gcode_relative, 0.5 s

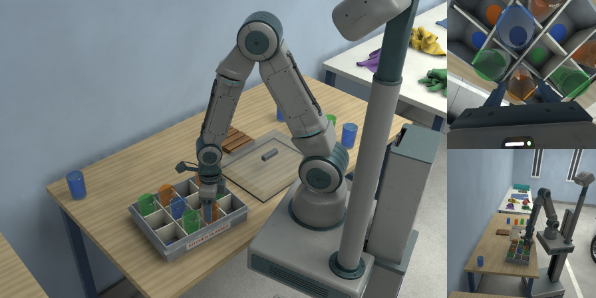R 358 94 81, 0 0 -100, 37 -93 0, 69. Base. Camera -216 977 1076, 41 -69 -59, -86 -51 -1

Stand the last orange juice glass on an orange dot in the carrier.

G91 G1 X-0.7 Y-1.6 Z27.0
